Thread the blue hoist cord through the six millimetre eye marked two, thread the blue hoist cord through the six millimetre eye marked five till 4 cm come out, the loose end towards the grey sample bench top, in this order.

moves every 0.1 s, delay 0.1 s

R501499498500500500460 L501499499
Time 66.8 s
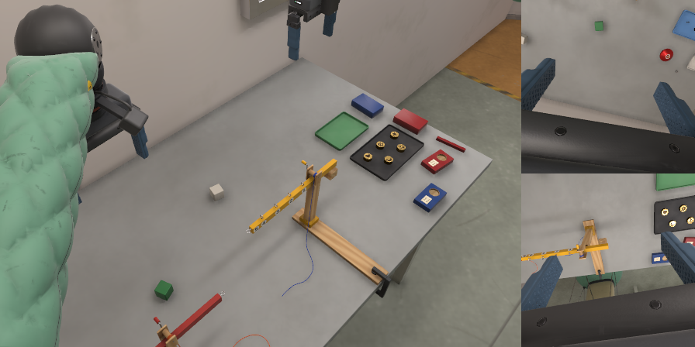C548 R527626454500600500566500575110e652591438 L444621358500600500434500425110e468585234

R500506488500505500460 L504502499501496497500
R499517471500513500460 L509506501502490493500
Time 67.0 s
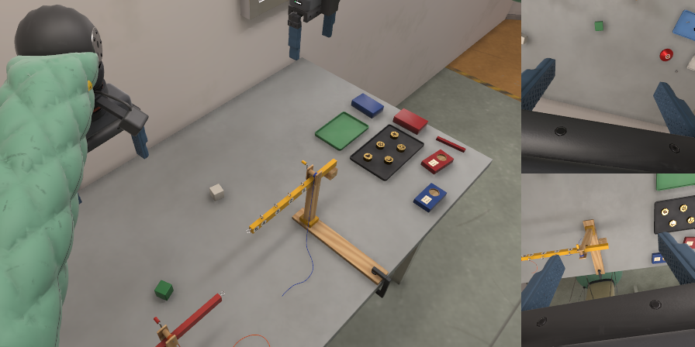C548 R527626454500600500566500575094e652591438 L445621358500600500435500424110e468585234

R498526459500518500460e495498498 L512509502503486490500
R497529455500520500460e494495497 L514509503503484489500
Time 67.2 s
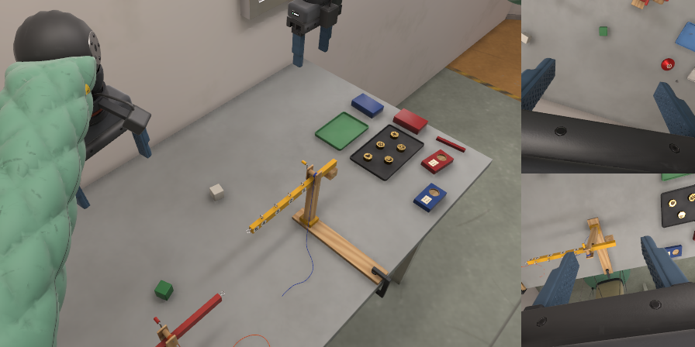C548 R527631447500600500574500567070e652591438 L447623359506600502442505419110e467586234

R497528455500520500460e491495496 L514509503503484489500
R497528455500520500478e489495496 L515509503503484488500
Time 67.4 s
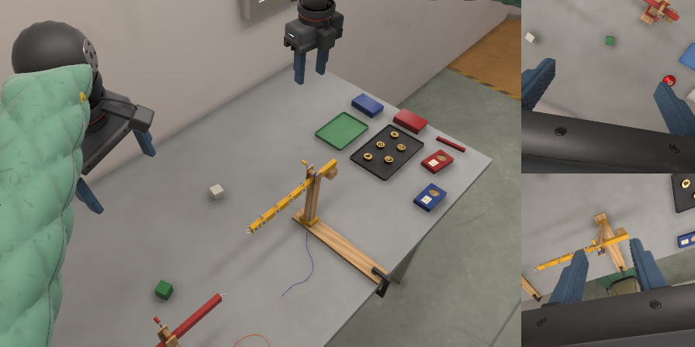C548 R526638438500600500583500556036e653590437 L449625360514599505452511413110e466588233

R498528456500519500500e488496496 L514509503503484488500
R498528456500519500500e486494495 L514508504503484489500
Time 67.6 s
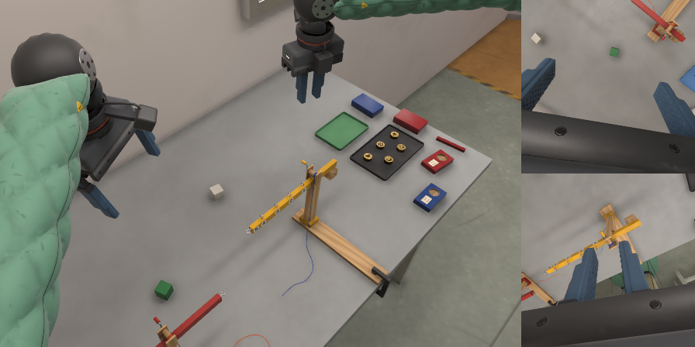C548 R525644429500600500590500543025e652588436 L452627360521597509464516408110e465590232

R498528456500520501500e484493494 L514509504503485489500
R498529455499520501500e481492493 L514509504503484488500
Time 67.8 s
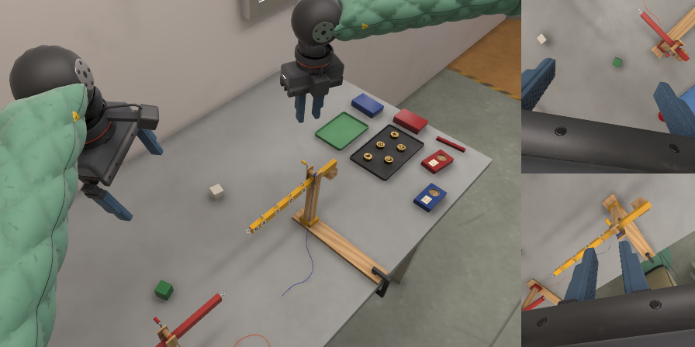C548 R524650420501600501595499531025e651587434 L455629361527595513476520405110e464591230

R498529456499520500500 L513508504504484488500
R498529457500520500500 L513508504504485489500
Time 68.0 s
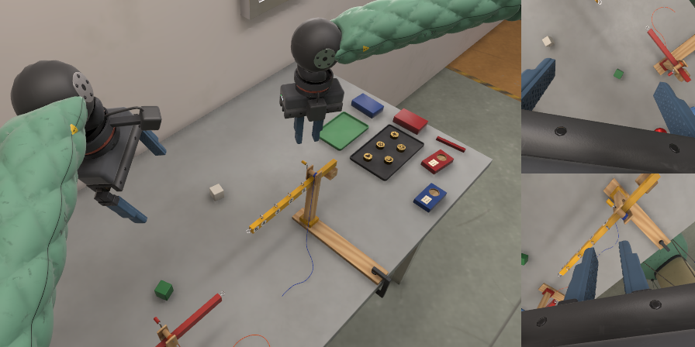C548 R524656411500600500599500516025e649584432 L458632362534592519489524403110e463593228

R498528457500520500500e474491489 L513508505503485489500e495509496
R498528456500520500500e472493490 L514508505503484489500
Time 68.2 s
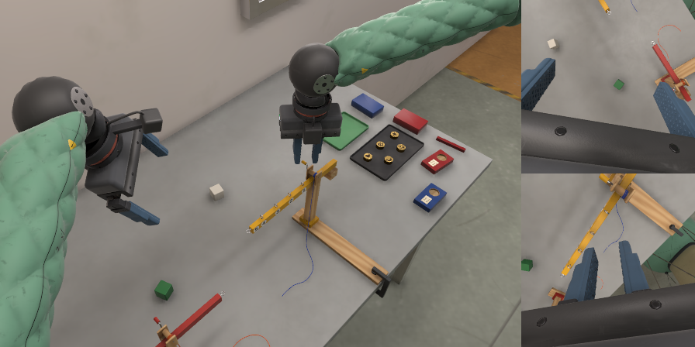C548 R523663402500600501600500501025e645582430 L460634364538589525501527404110e461595225

R498528457500519501500e471504499 L514507505503484489500
R498528457499519501500e469506500 L513508505503484489500
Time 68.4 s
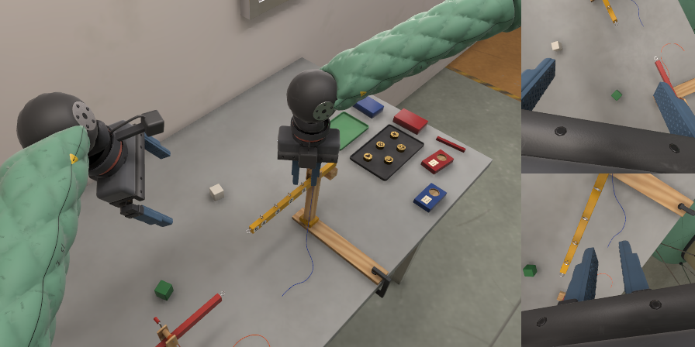C548 R522669393501600501599499487025e641579427 L463636365542585532515528405110e461596223

R499530460499520500500e467499493 L513508507503485489500
R499532462499520500500e465494486 L513508506503484489500
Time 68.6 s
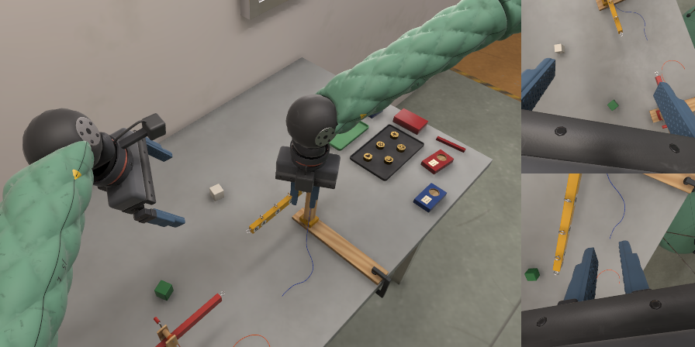C548 R522675384500600500596500473025e636580427 L465638366544581538528528408110e461597220

R498535467500519500500e465495485 L513507505503484489500
R499538474500518501500e464499487 L513507504504485489500
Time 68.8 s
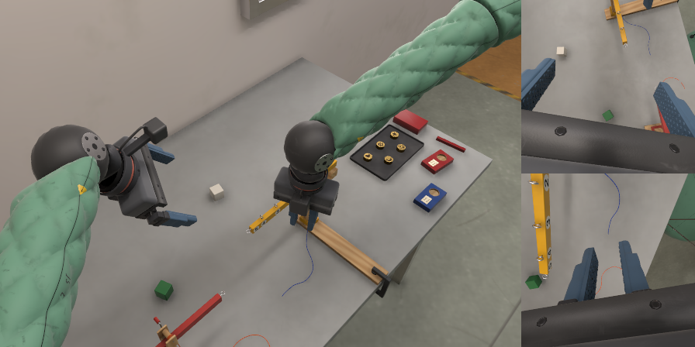C548 R521682377501600500592499460025e629577424 L468640367546577545541527413110e460599217

R499542481500517501500e464507494 L513508506504485489500
R499546489500515500500e465523509 L512508507503484489500
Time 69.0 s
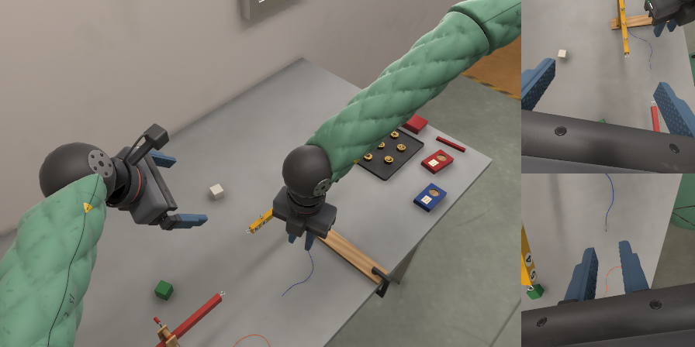C548 R520691371500600501586500448025e623576420 L470641368547571552552526418110e460601214

R498552495499514500500e465534516 L512508507503484489500
R498555500499514501500e467542521 L512507507503484489500
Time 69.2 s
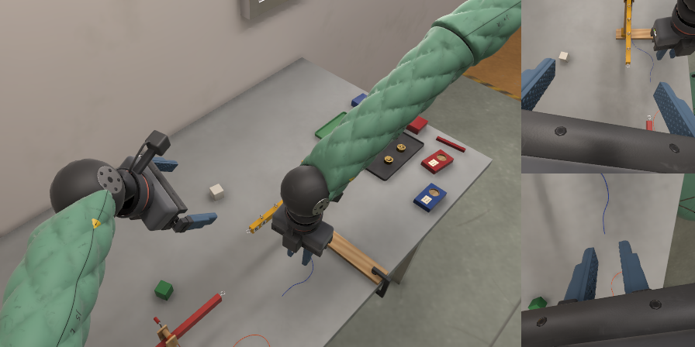C548 R520701369501600501580500440025e617579421 L472643369546567559563523426110e459602212

R499556502500514501500e470550526 L512508505503484489500
R499556503500514500500e472555527 L512507504503484489500
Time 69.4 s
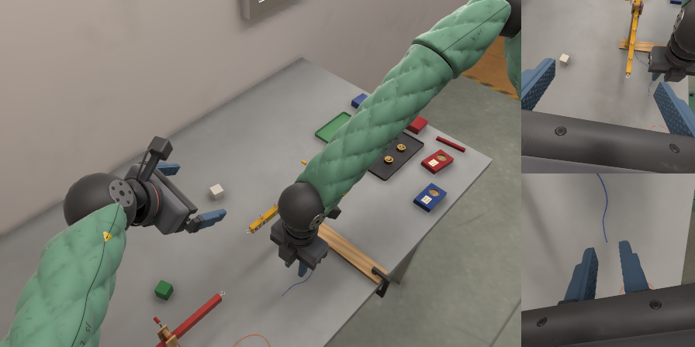C548 R519713370500600500573500432025e611586424 L474645371544562565573518434110e460602209

R499541502500510500500e479544520 L512508504503484489500
R500518500500505501500e489524510 L511507505503485489500
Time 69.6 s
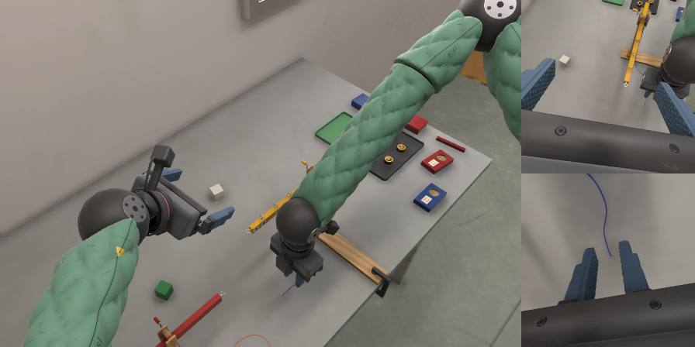C548 R519725370501600500566499425025e605597430 L476647372541557571581513443110e460602207

L512507505503485489500
L512507504503485489500
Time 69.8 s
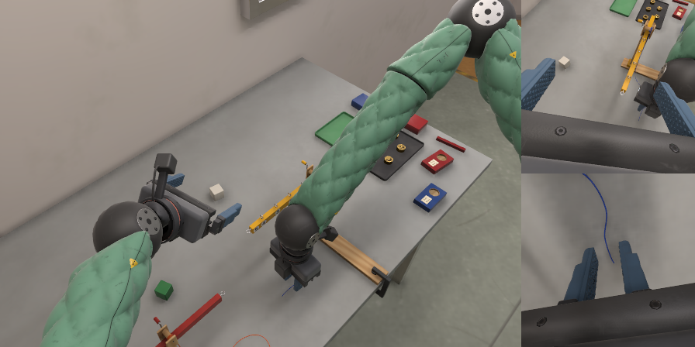C548 R518727370500600500564499423025e603601432 L478649373537552577588507453110e461602205

L508505503502488492500
R501499501
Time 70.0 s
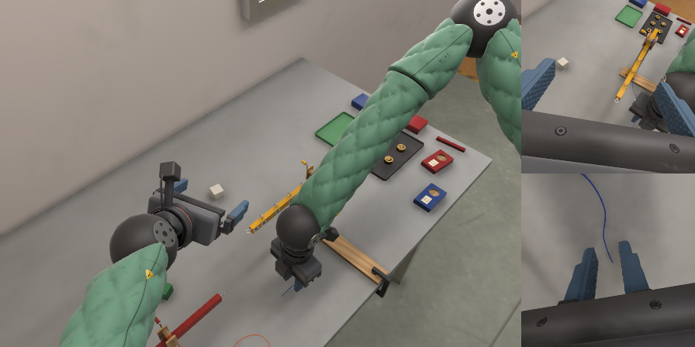C548 R519727370500600500564500423025e604601432 L480651374532548582593501463110e462600204

hold
L501499501500500500500
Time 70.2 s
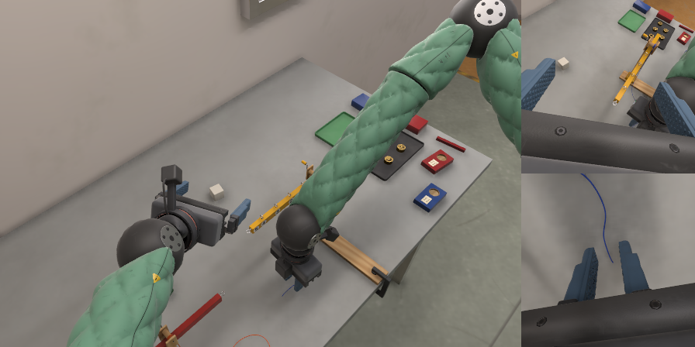C548 R519727370500600500564500423025e604601432 L480651374531547583594500465110e463599204

hold
hold
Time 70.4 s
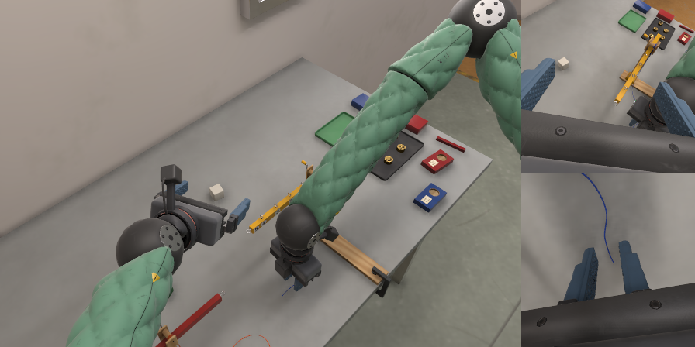C548 R518727370500600500564500423025e604601432 L480652374531547583594500465110e462599205

L503498499
R502497499 L504497499
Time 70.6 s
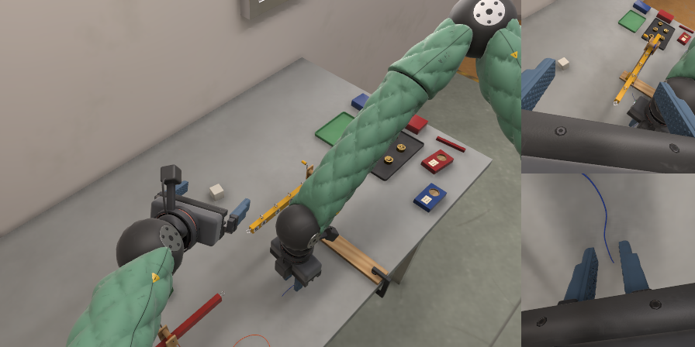C548 R518727370500600500564500423025e604601432 L480651374531547583594500465110e462599205

L504497500
R502498500
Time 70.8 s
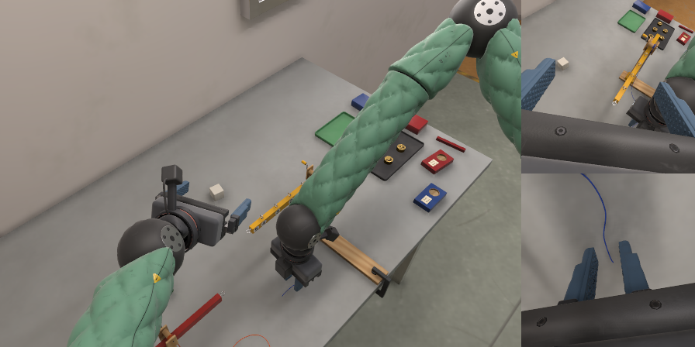C548 R519727370500600500564500423025e604601432 L481651374531547583594500465110e463599204

hold
hold
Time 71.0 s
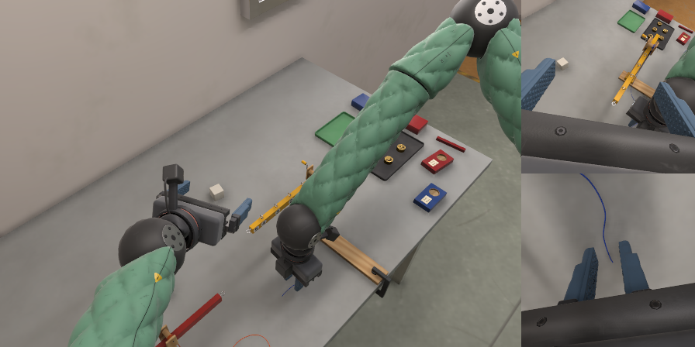C548 R519727370500600500564500423025e604601432 L481651374531547583594500465110e463599204

hold
R502500500500500500490 L502498500
R502502501
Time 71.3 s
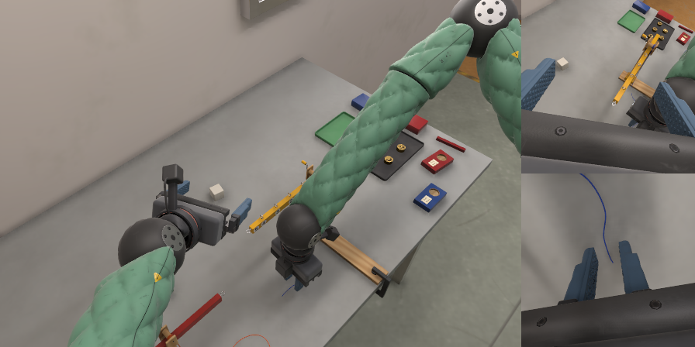C548 R519727370500600500564500423025e604601432 L481651374531547583594500465110e463599204

R502504501 L502498500
R502504501
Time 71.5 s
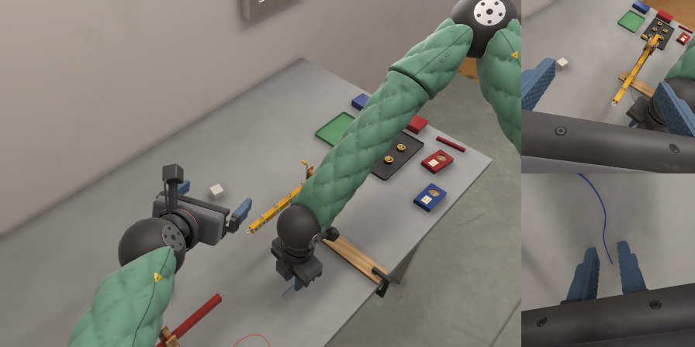C548 R519727370500600500564500423015e604601433 L481651374531547583594500465110e463599205

R502504501
R502504501
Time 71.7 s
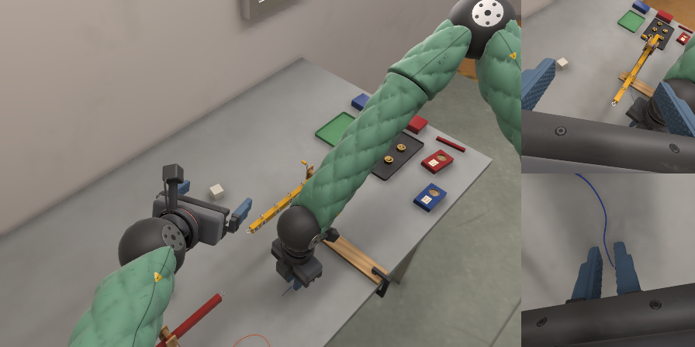C548 R519729371500600500564500423015e603602433 L481651374531547583594500465110e463599204

R502505501
R502505501e496514506
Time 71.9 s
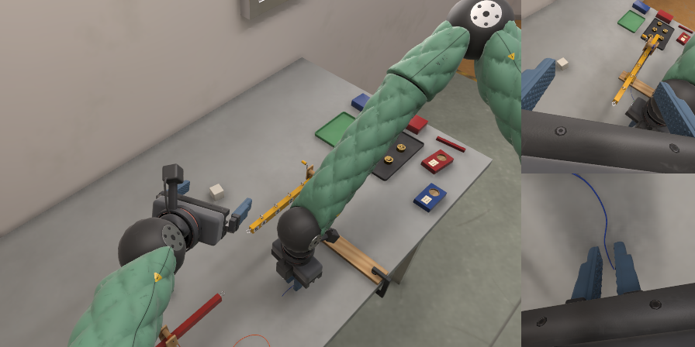C548 R519730371500600500564500423015e603603433 L481651374531547583594500465110e463599204

R502505501e498520510
R501505501e498522511
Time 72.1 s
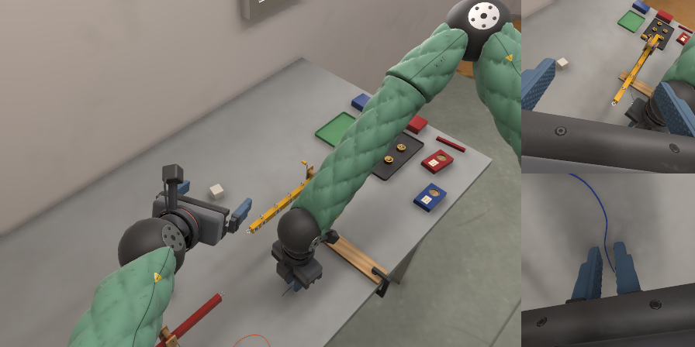C548 R519731371500600500564500423015e603604434 L481651374531547583594500465110e463599204

R501504500e497518508
R501502500e496512504
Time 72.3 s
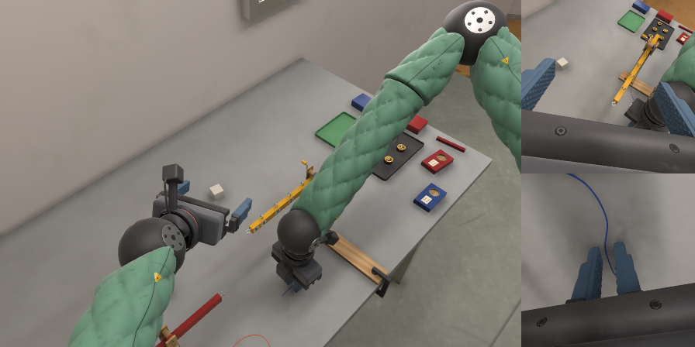C548 R519732371500600500564500423015e603608436 L481651374531547583594500465110e463599204

R501501500e496508502
R501500500e496506501
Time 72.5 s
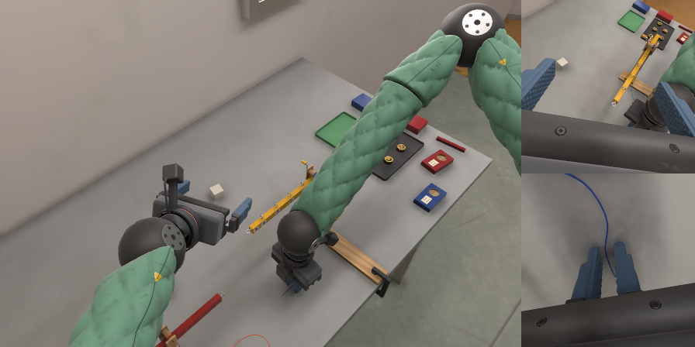C548 R519733371500600500564500423015e603609437 L481651374531547583594500465110e463599204

R502501500e496506501
R502501500e495506501
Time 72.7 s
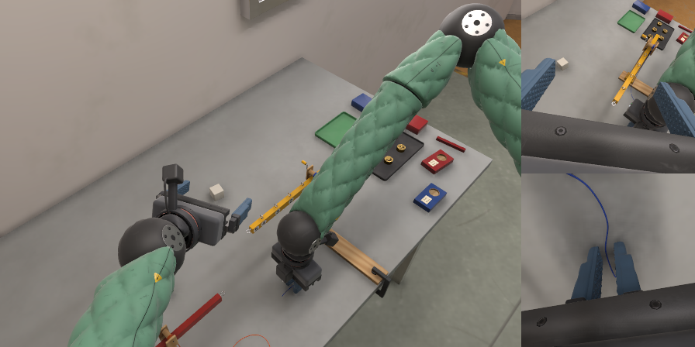C548 R519733371500600500564500423015e603610437 L481651374531547583594500465110e463599204

R501501500e495506501
R501501500e495506501
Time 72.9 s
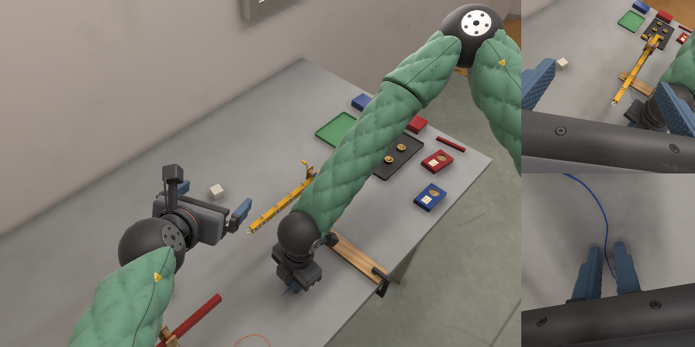C548 R519734371500600500564500423015e603610437 L481651374531547583594500465110e463599204

R501499500
hold
hold
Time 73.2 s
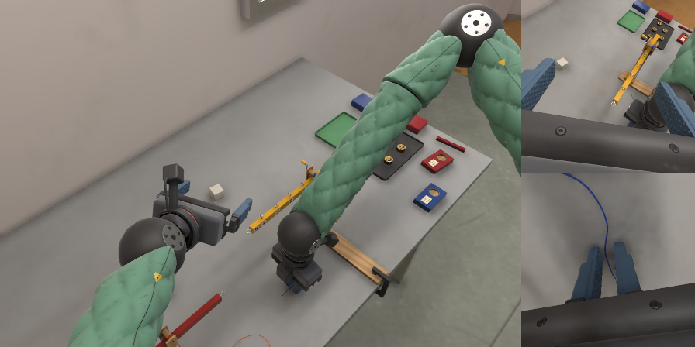C548 R519734371500600500564500423015e603610437 L481651374531547583594500465110e463599204

hold
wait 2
R501499500500500500485
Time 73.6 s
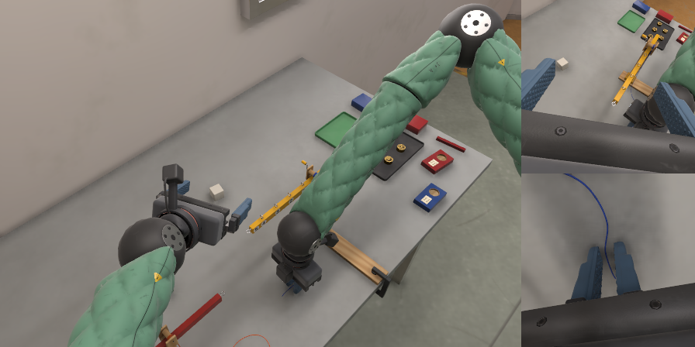C548 R519734371500600500564500423015e603610437 L481651374531547583594500465110e463599204

hold
hold
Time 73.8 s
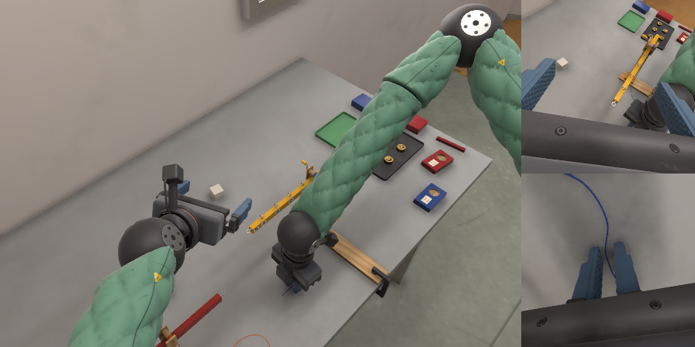C548 R519734371500600500564500423003e603610437 L481651374531547583594500465110e463599204

hold
hold
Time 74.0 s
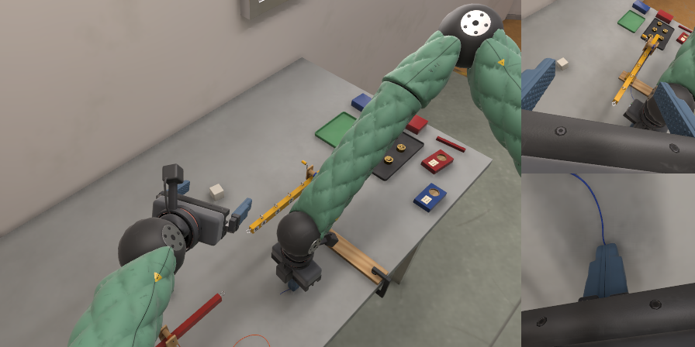C548 R519734371500600500564500423000e603610437 L481651374531547583594500465110e463599204

R502495500
R502491500
R501483500
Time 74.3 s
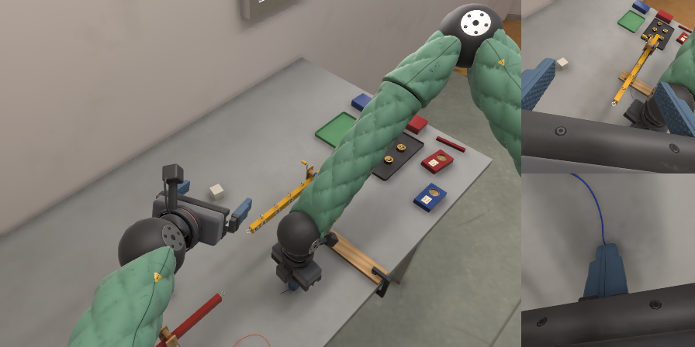C548 R519733371500600500564500423000e603610437 L481651374531547583594500465110e463599204

R501477499
R501482499
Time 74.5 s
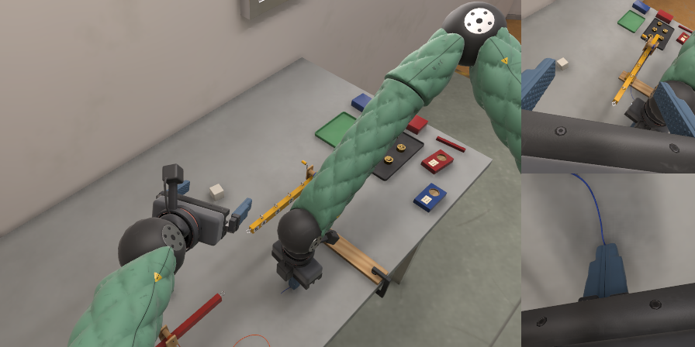C548 R519730371500600500564500423000e605608437 L481651374531547583594500465110e463599204

hold
hold
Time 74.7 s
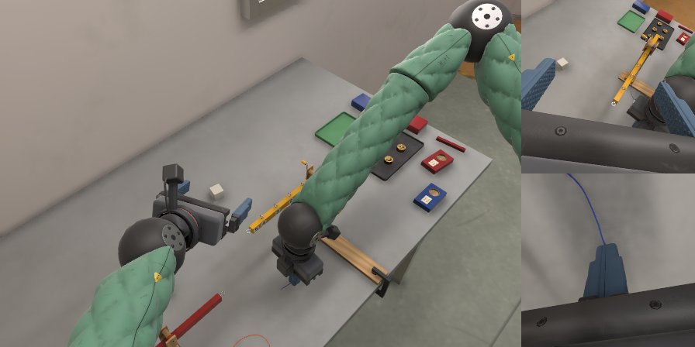C548 R519726371500600500564500423000e606607437 L481651374531547583594500465110e463599204

hold
hold
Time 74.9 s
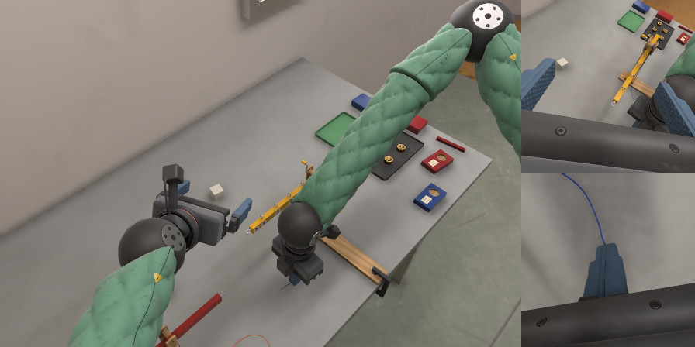C548 R519726371500600500564500423000e606607437 L481651374531547583594500465110e463599204

hold
hold
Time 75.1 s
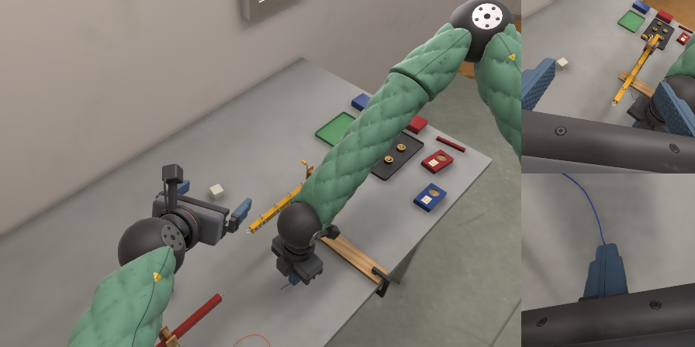C548 R519726371500600500564500423000e606607437 L481651374531547583594500465110e463599204

R506482506500498500500
R511465511500495500500e525489504
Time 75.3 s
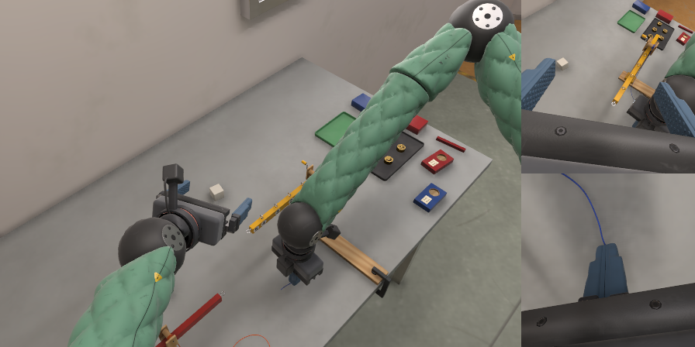C548 R520726371501600500565499424000e606607437 L481651374531547583594500465110e463599204

R514456514500494501500
R514456514500494501500
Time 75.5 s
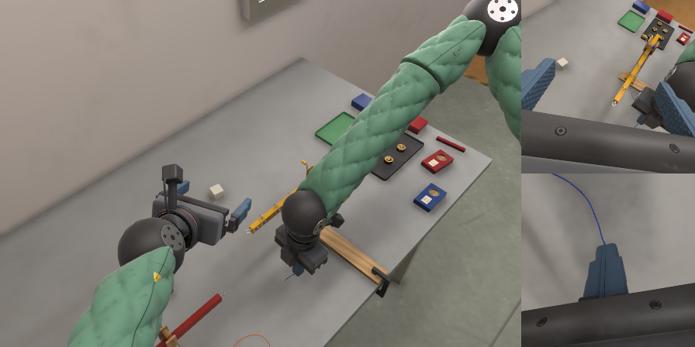C548 R522718374500600500568500426000e612604438 L481651374531547583594500465110e463599204

R513457514500494500500
R512459515500493499500e527492503 L502500501500500500460
